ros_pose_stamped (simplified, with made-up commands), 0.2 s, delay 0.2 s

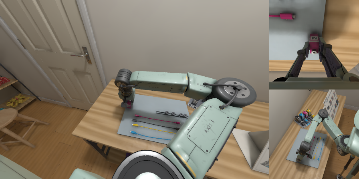R 581 184 52, 25 4 -97, -13 99 1, 23. Base. Head 19 43. Camera 234 27 523, 69 24 -68, 33 -95 0
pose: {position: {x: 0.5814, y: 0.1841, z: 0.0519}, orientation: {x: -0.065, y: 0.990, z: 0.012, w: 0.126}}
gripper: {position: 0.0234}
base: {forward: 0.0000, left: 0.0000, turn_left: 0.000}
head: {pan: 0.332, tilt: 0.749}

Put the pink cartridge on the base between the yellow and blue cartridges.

pose: {position: {x: 0.5816, y: 0.1820, z: 0.0590}, orientation: {x: -0.065, y: 0.990, z: 0.011, w: 0.126}}
gripper: {position: 0.0152}
